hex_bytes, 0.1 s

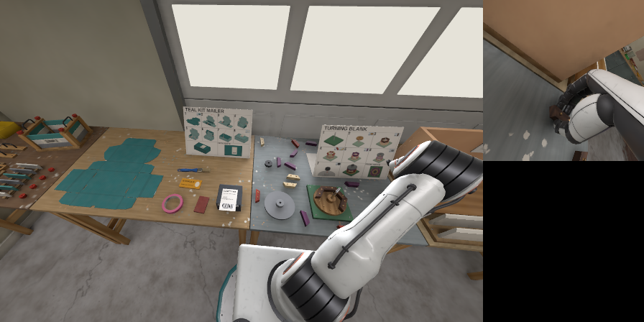R 765 773 339, -9 98 -19, 96 3 -28, 18, tips 22 48 176, 33 87 177, 9 88 177, -14 58 86, -30 58 77. Base. Camera 799, 0 76 65, 100 0 0

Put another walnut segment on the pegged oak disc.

78579D7608278038B0FAC8048187FA7FB7E97FF8017EE7F97FA8017F07FD8097F4800800800
